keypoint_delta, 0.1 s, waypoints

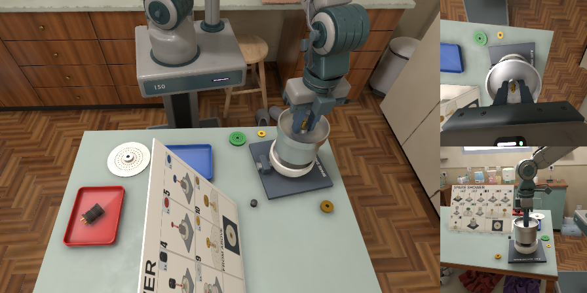R 190 466 415, 0 100 -1, 98 0 22, 24. Base. Camera 627, 1 80 61, 100 -1 0

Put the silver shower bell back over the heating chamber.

R500523500522501505478501495 B500500500
